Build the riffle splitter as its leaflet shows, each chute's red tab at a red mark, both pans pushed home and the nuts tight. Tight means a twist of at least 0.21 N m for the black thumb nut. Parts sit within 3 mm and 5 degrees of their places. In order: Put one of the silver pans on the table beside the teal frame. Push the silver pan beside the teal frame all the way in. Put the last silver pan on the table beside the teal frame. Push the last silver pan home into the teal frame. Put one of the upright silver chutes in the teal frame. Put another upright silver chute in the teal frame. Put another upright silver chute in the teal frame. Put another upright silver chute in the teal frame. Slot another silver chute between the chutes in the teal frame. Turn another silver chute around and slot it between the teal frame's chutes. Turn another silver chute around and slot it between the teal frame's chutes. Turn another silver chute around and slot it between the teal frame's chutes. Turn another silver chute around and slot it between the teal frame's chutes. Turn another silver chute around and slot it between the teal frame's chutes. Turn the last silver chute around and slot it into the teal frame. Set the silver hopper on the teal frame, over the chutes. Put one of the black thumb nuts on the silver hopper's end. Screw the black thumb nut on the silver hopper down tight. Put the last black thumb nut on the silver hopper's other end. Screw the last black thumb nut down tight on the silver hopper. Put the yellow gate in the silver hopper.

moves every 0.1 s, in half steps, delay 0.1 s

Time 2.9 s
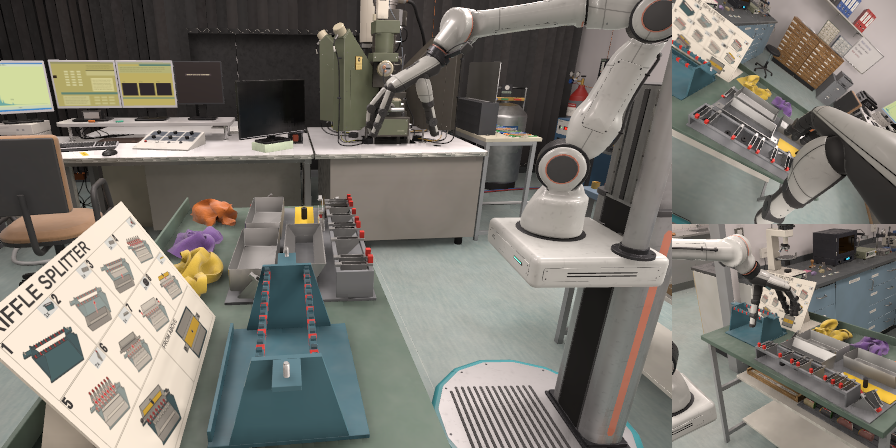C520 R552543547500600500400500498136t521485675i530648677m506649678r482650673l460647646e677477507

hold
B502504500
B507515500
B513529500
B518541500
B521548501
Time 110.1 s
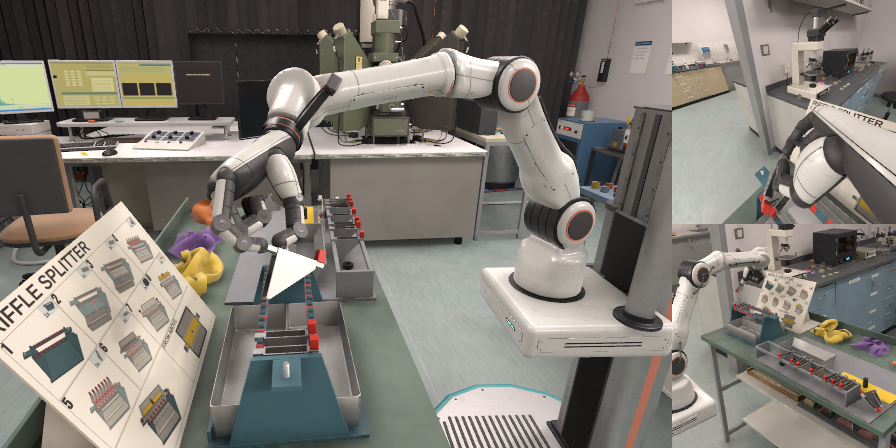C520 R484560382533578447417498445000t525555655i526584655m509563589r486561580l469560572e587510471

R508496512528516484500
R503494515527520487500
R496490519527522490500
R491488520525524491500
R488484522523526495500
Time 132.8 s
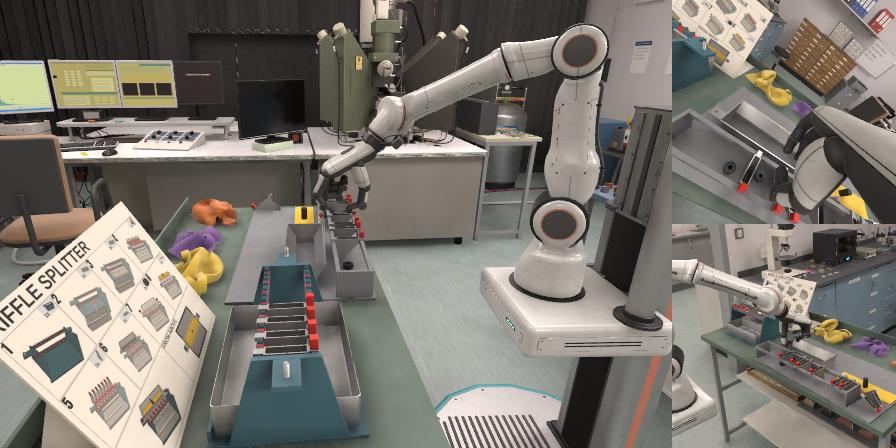C520 R510595527498600498400498493013t524542654i524591656m509562605r486557594l470556585e630494489

R513506608
R514506610
R516506609
R516508609503502498500
R514506610
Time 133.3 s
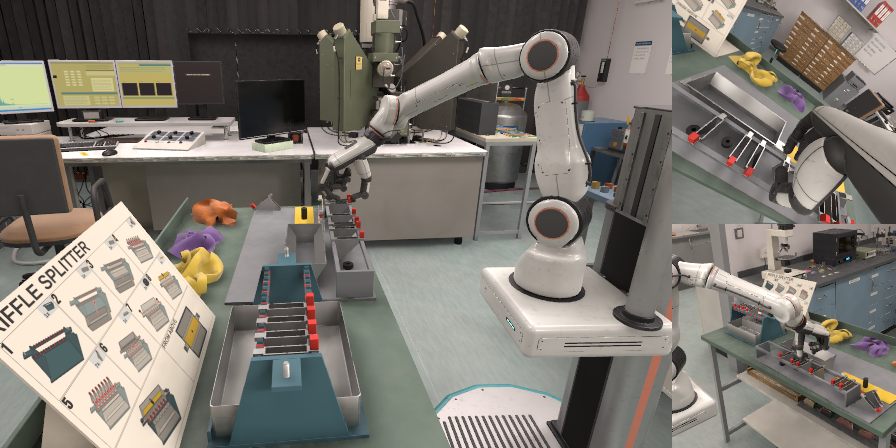C520 R514597557499600499400499493013t524542654i524591656m509562605r486557594l470556585e620496499

R514506606501500497500
R514506610
R512506599
R512508585
R510514556
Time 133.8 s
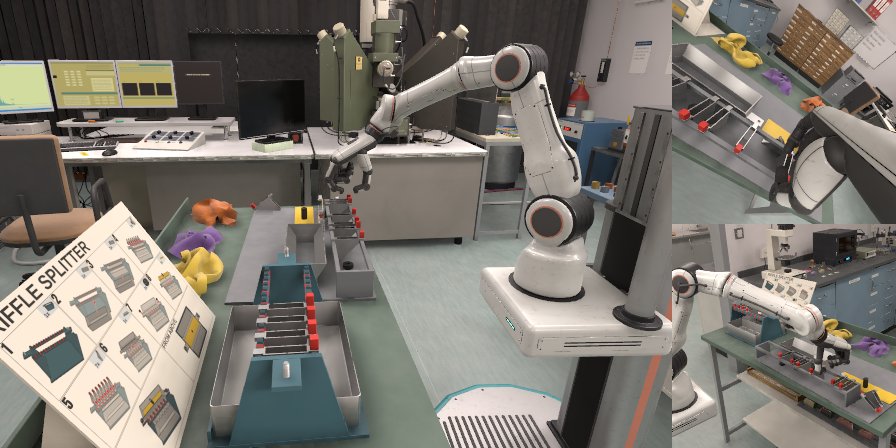C520 R517599586501600498400501493013t524542654i524591656m509562605r486557594l470556585e611503516

R505520530
R501514509
hold
hold
hold
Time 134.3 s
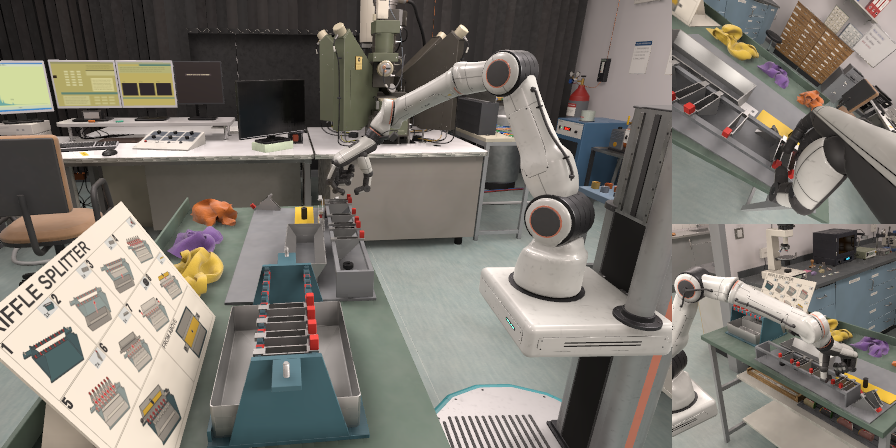C520 R518602592501600499400501494013t524542654i524591656m509562605r486557594l470556585e609506521

hold
hold
R502498496
R501498494
hold
hold
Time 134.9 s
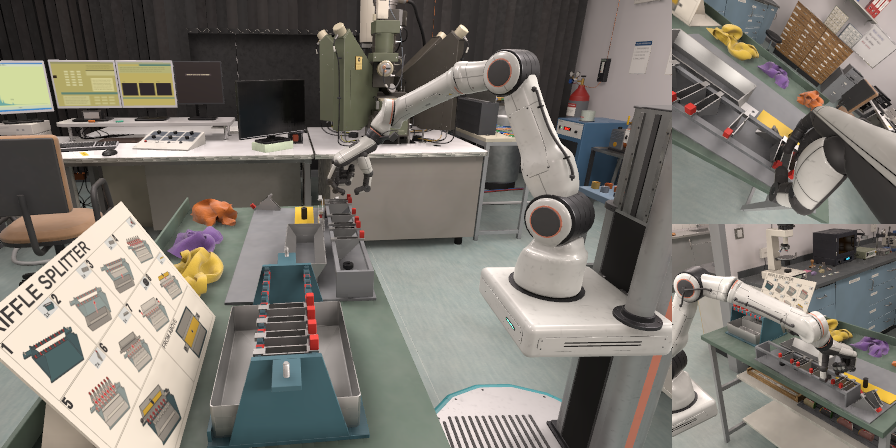C520 R518602592501600499400501494013t524542654i524591656m509562605r486557594l470556585e609505521

hold
R501512497
R501524497502500499500
R502530496
R503524498
R502514499
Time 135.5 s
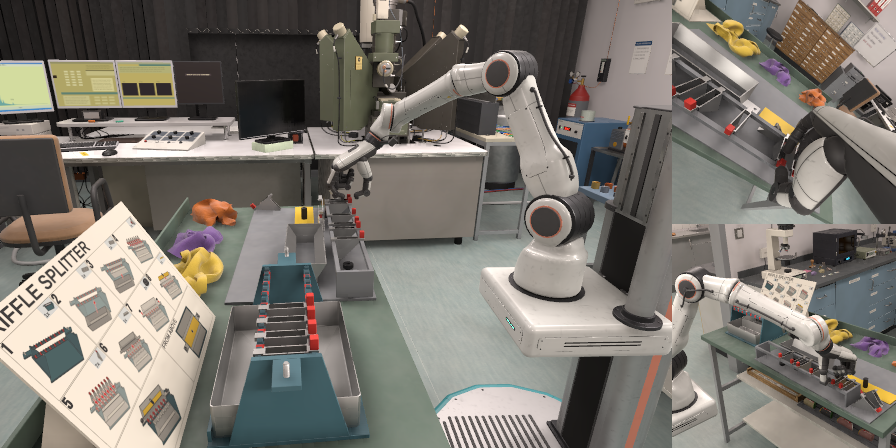C520 R518607591501600499400501494013t524542654i524591656m509562605r486557594l470556585e608506522

hold
hold
Rt500503500i500497500
Rt500505500i500495500
Ri501495500
Rt500503500i501495500
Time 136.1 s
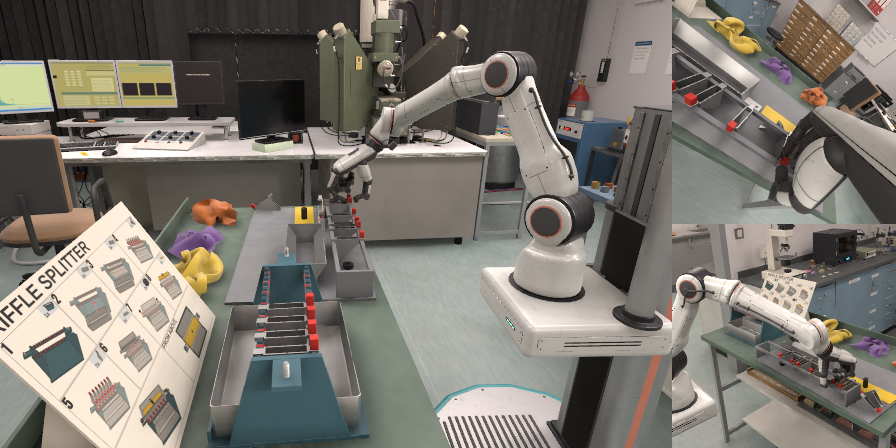C520 R518609592501600500400501494009t524545654i525589657m509562605r486557594l470556585e608506522

Rt500502500i501495500
Rt500502500i500495500
Rt500503500i500495500
Rt500504500i500495500
Rt500499500i501495500
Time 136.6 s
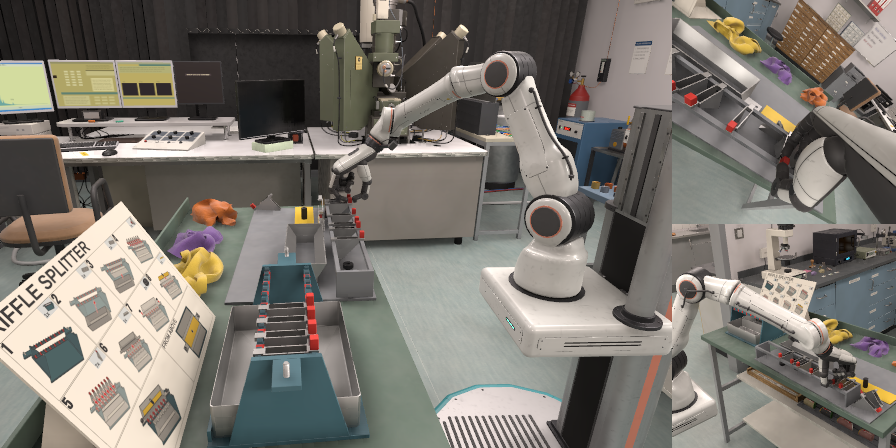C520 R518609592501600500400501494001t524549655i526581657m509562605r486557594l470556585e608506522

Rt501502499i501497498r500500499l500500499
Rt501506497i501495496m500500496r500500496l501500496
Rt501510495i501493495
Rt501508496m500500495r500500496l501501496
Rt501509497i502492497m500500495r500500496l501501496
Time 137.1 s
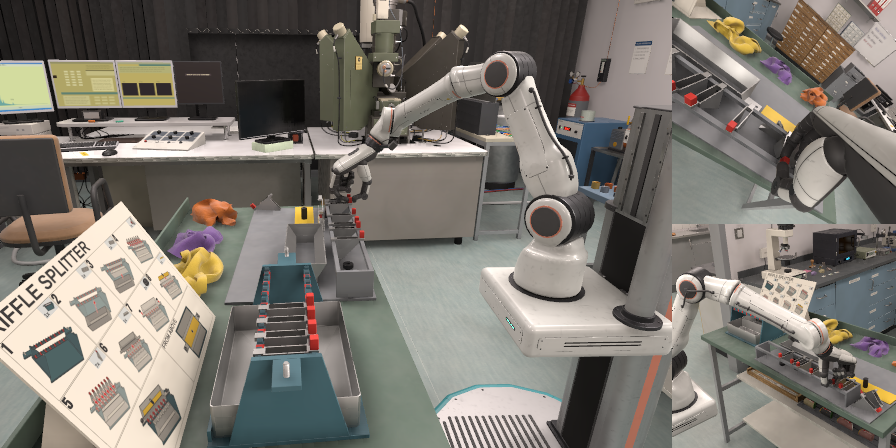C520 R518609592501600500400501494000t525550654i526578656m509562602r486557590l470556581e608506522

Rr500500496
Ri501492496m500500496r500501496l500501497
Rm500500496r500501496l500501497
R501496497
R501480497m500500496r499501497l500501497
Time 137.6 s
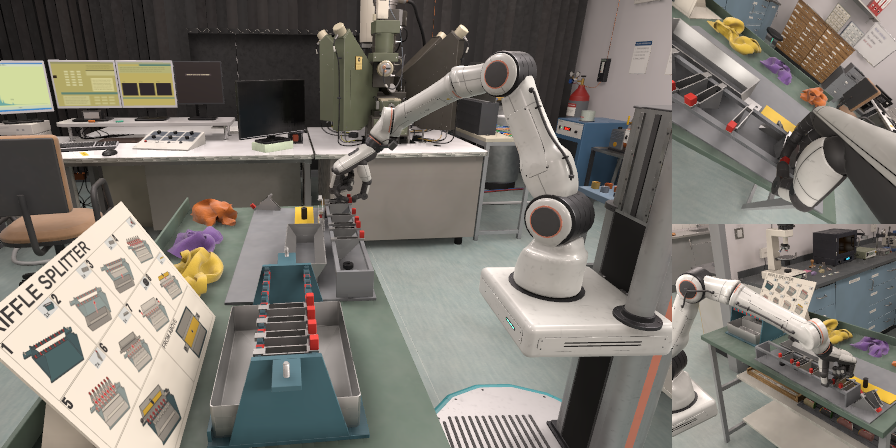C520 R518609592501600500400501494000t524550654i526578657m510562595r487557584l470558576e608506522

R502460499
R502434499m500501497r499502498l500501498
R501418494
R498408482
R495410467m500501499r500502499
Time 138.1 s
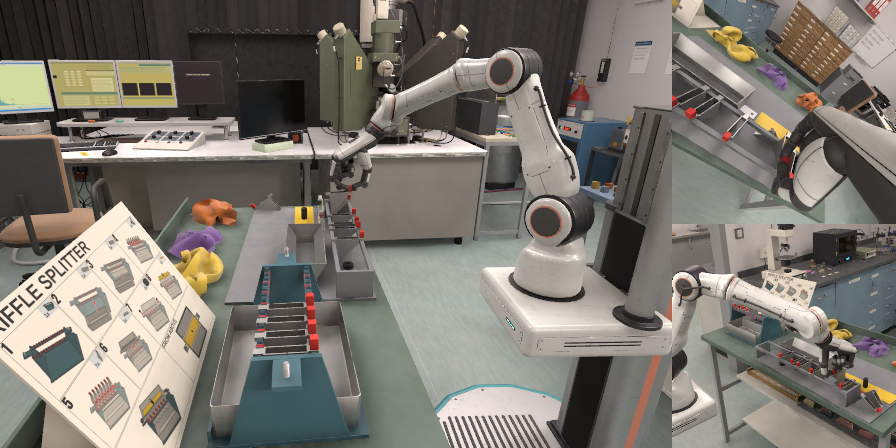C520 R518596591501600500400501494000t524551654i526578657m510563590r486559580l469559573e610504519

R494416447
R493420426
R490430411500500500500
R488440405
R490456399498500501500
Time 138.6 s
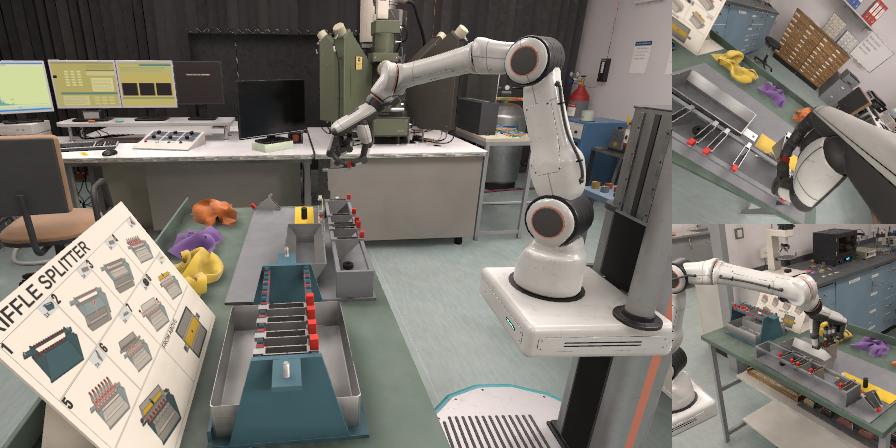C520 R516574576501600500400501494000t524551654i526578657m510564589r486561580l469559572e617498506

R489468395
R487480392498498501500
R486486390
R488492389499500503500
R489496391499500503500
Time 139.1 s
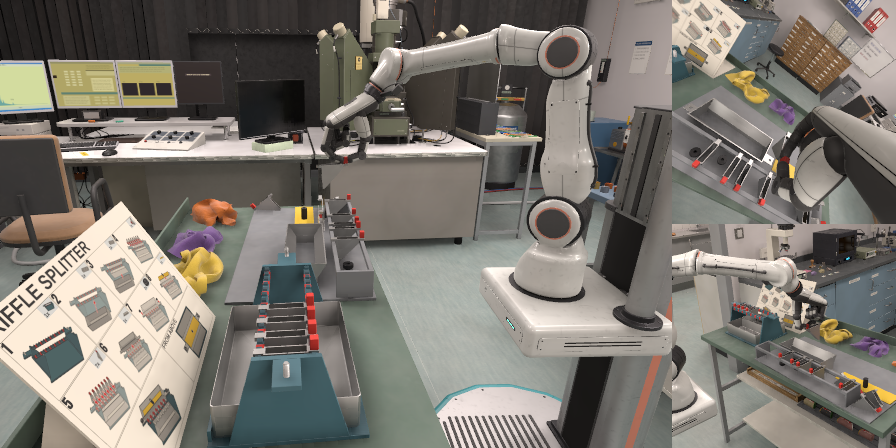C520 R512567547500600500400500494000t524551654i526578657m510564589r486561580l469559572e627495492

R489498391
R486498390
R487498392498498504500
R486500387
R487498392
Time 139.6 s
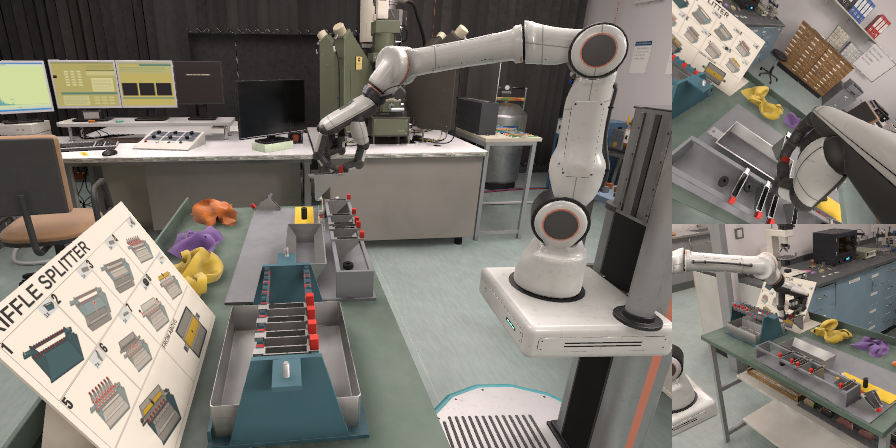C520 R508566517499600501400499493000t524551654i526578657m510564589r486561580l469559572e637494485

R488498389
R488498389
R486500390498500504500
R487500392
R489498391
